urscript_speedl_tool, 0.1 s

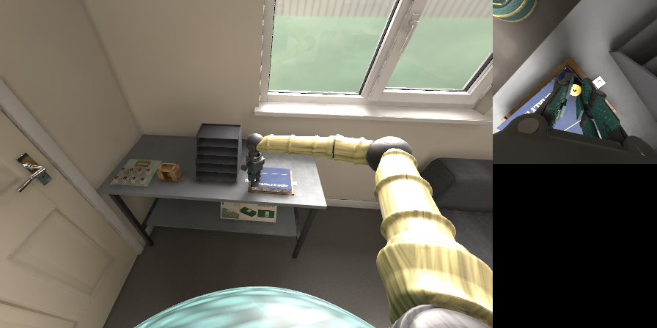R 39 745 688, 0 100 0, -46 0 89, 17. Base. Head -11 43. Camera 808, 0 68 73, 100 0 0

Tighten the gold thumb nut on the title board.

speedl(in_tool([0.000, 0.000, 0.000, -0.01, -0.01, 1.98]), a=5)
rq_move(255)
set_base([0.000, 0.000, 0.00])
set_head([0.00, 0.00])
